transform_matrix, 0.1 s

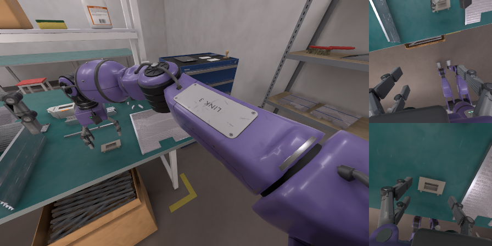R 750 71 68, 0 0 -100, 0 -100 0, 100. L 521 191 302, 0 0 -100, 0 -100 0, 128. Camera 219 -42 464, 69 -39 -61, -49 -87 0
right matrix: 1.000 0.000 -0.003 0.750 0.000 -1.000 -0.001 0.071 -0.003 0.001 -1.000 0.068; gripper: 0.100
left matrix: 1.000 0.000 0.001 0.521 0.000 -1.000 0.000 0.191 0.001 0.000 -1.000 0.302; gripper: 0.128

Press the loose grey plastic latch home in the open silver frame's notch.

right matrix: 1.000 0.000 0.000 0.750 0.000 -1.000 0.000 0.071 0.000 0.000 -1.000 0.069
left matrix: 1.000 0.000 0.000 0.521 0.000 -1.000 -0.001 0.190 0.000 0.001 -1.000 0.301
